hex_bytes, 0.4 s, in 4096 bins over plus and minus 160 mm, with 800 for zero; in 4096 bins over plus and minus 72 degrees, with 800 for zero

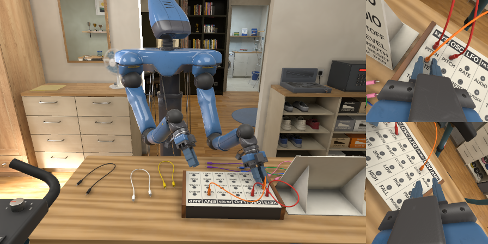R 47 504 861, 37 68 -63, -43 -48 -77, 28. L 336 584 850, 24 77 -59, -92 0 -38, 21. Base. Camera 1469, 0 35 94, 100 -1 0

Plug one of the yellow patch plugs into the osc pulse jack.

7848336057A67DF559B3286084446680180984BB2F800800800
